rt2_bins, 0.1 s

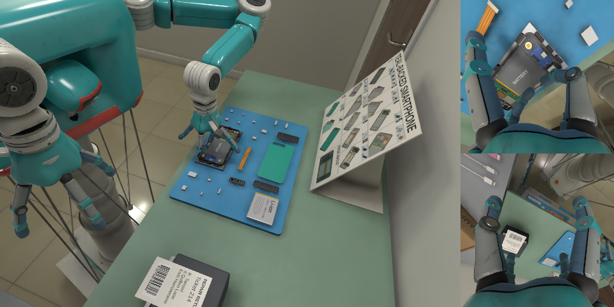R 356 -150 223, 0 0 -100, 0 100 0, 126, tips 0 -73 123, 72 0 123, 0 72 123, -72 0 123. L 327 231 45, 8 2 -100, 27 -96 0, 17, tips 0 15 111, 90 0 114, 0 -15 111, -90 0 114. Camera 692 -221 592, -38 60 -70, 81 59 6

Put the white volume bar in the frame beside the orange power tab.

0 128 128 128 128 128 128 0 128 128 128 128 128 128 128 128 128 128 128 128 125 131 126 128 128 128 226 128 128 128 128 128 128 128 128 128 128 128 128
